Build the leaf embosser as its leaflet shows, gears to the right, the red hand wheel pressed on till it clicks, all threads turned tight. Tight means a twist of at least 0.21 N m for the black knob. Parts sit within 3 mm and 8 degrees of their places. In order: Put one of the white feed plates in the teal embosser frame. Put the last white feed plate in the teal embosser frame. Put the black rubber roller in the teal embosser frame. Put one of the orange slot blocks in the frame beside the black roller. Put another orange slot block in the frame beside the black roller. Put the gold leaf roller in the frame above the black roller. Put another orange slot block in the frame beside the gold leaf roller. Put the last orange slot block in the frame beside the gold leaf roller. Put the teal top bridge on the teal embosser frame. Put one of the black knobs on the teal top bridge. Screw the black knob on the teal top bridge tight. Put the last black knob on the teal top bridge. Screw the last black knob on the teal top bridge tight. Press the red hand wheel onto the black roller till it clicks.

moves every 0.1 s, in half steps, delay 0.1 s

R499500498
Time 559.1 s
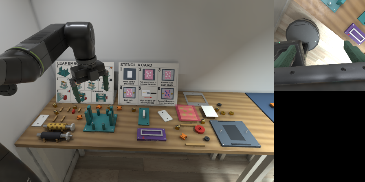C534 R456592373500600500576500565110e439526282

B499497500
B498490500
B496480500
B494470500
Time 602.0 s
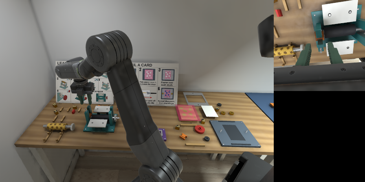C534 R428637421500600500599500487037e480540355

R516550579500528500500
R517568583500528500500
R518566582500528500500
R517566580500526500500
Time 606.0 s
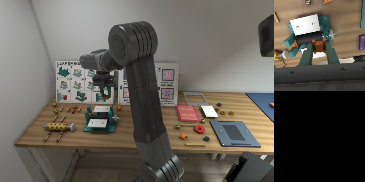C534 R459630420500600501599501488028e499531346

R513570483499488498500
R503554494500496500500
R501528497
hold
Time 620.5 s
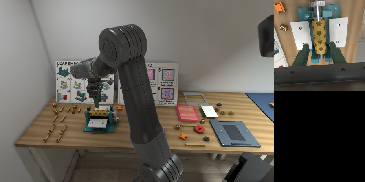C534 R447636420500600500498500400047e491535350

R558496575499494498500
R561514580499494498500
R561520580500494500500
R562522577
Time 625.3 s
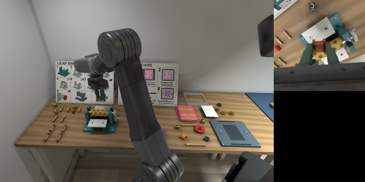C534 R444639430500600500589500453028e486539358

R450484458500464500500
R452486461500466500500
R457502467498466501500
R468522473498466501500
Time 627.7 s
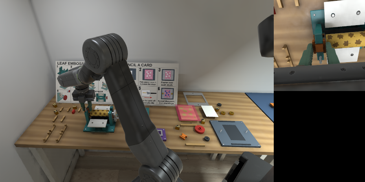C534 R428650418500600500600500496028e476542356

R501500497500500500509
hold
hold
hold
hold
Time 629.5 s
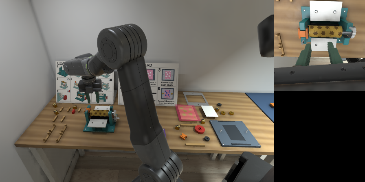C534 R443634414500600500600500509037e491534347

R607520476500484500500
R607520476499484498500
R607520476499484498500
R605520477500484500500
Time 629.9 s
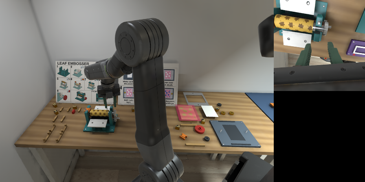C534 R470639409500600500597500524037e505529339

R604520476502482499500
R604520476501482497500
R605520477499484498500
R605522477500484500500
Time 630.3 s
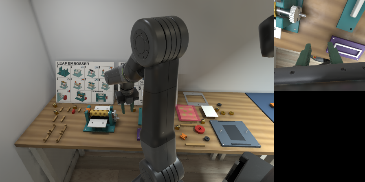C534 R493643404500600500593500536037e513527333

R605522477502484499500
R607520476501482497500
R605520477499482498500
R605520477499484498500
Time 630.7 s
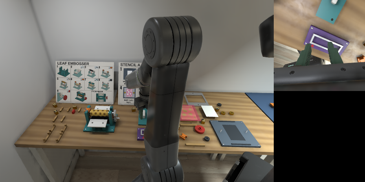C534 R513648399499600500588501547037e517527331

R606520479501484497500
R606520479501484497500
R605522477501482497500
R606522479501482497500
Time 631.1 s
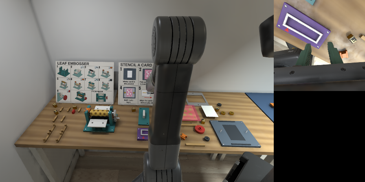C534 R537652394499600500582501557037e520527332

R604524480499484498500
R598528481499484498500
R571534486501486497500
R539536491501490497500
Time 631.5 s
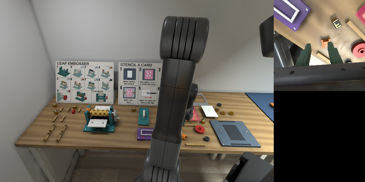C534 R559658389498600500574501568037e527528340

R514524496
hold
hold
R500498500
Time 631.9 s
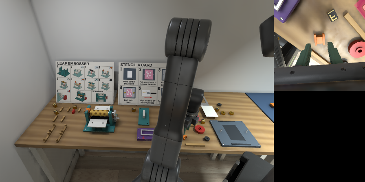C534 R565663388499600500570500571037e530530346

hold
hold
R497500499
R496500500
hold
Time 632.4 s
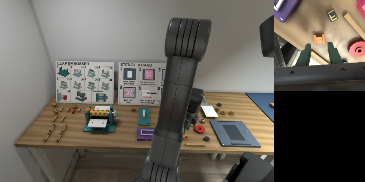C534 R564663388500600500570500571037e530530346

hold
hold
R500524500
R500548500
R498548501
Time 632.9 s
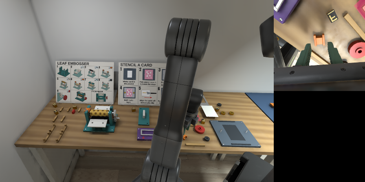C534 R565667388499600500570500571037e532532351

R497536499
R499520498
hold
hold
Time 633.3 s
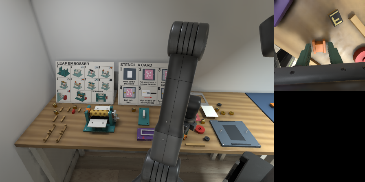C534 R565674389499600500570500571037e535534357

R499498498499498498481
hold
R497500499500500500500
hold
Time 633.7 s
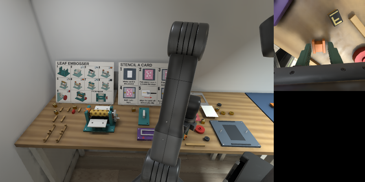C534 R565674389500600500570500571037e534534357

hold
hold
hold
hold
R495466499502504499500
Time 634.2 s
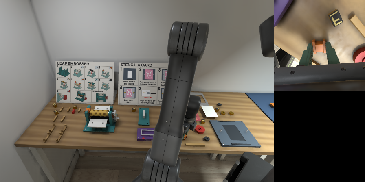C534 R565674389500600500570500571028e534534357

R485438502502508499500
R454438509500512500500
R428452519498518501500
R412462524498520501500
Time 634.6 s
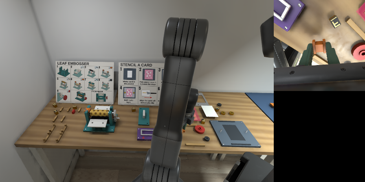C534 R556662391501600500577500564028e526529344

R406468525501520502500
R405472524501520502500
R405474524501520502500
R404474526501522502500
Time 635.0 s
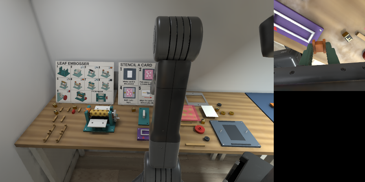C534 R535655396501600500586499552028e520527337

R404472526499522503500
R403472525499520503500
R404472526501520502500
R404474526501522502500
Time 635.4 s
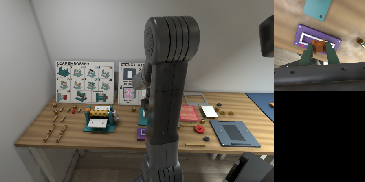C534 R514649402501600500593499537028e516527334

R404474526498522501500
R404474526498520501500
R404474526501520502500
R403472525501520502500
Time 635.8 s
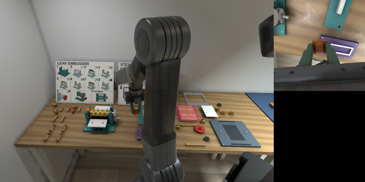C534 R493643408501600500598499522028e511528337

R405472524499522503500
R406474525499522503500
R407478527500520500500
R412494524500520500500
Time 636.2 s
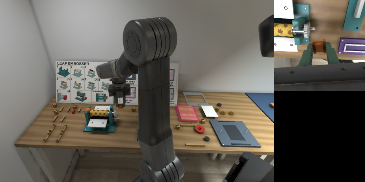C534 R472637414501600500600499506028e504530342

R425514519501520502500
R458530511501512502500
R486536504
R500522500
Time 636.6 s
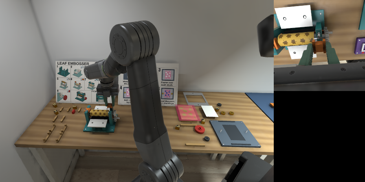C534 R461643417500600500600500496028e497533348

hold
hold
R501500497500502500500
hold
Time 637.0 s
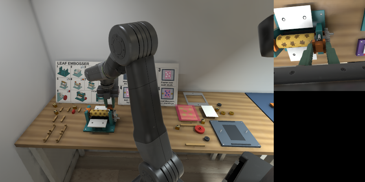C534 R462643417500600500600500496028e496533349

hold
R502498499
hold
R503498498
hold
R503498498
hold
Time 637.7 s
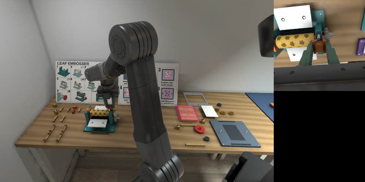C534 R462644417500600500600500495028e497533348

hold
hold
R501506497
R501514497
R502516499
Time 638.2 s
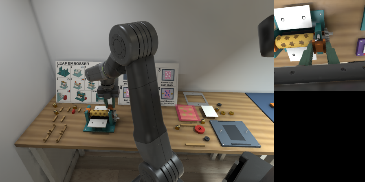C534 R462645416500600500600500495028e496533349

R502514499
R502514499500500496500
R503516498500500493500
R503516498
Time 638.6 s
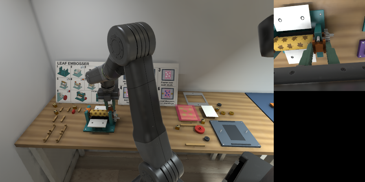C534 R462648417501600500600499496028e495534350

R503512498499500498500
R503508498499500503500
R503504498501500506500
hold
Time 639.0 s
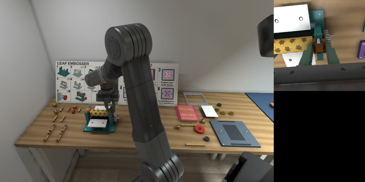C534 R462650417501600500600499496028e494534352

hold
R502500499500500500510
R502500499500500500509
hold
